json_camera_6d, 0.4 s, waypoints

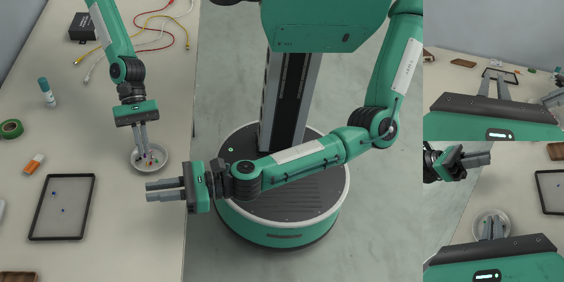R -172 24 1036, 21 97 -8, -96 20 -18, 4. L -131 110 889, -99 11 -10, -14 -74 66, 18. Camera 830, 0 -67 -75
{"right": {"position": [-0.172, 0.024, 1.036], "rotation": [0.160, -0.115, -0.980, -0.964, 0.196, -0.181], "gripper": 0.004}, "left": {"position": [-0.131, 0.110, 0.889], "rotation": [0.001, -0.664, -0.747, -0.142, -0.740, 0.658], "gripper": 0.018}}

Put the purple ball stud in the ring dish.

{"right": {"position": [-0.173, 0.032, 1.045], "rotation": [0.159, -0.116, -0.980, -0.964, 0.196, -0.180], "gripper": 0.000}, "left": {"position": [-0.131, 0.111, 0.889], "rotation": [0.000, -0.664, -0.748, -0.144, -0.740, 0.657], "gripper": 0.018}}
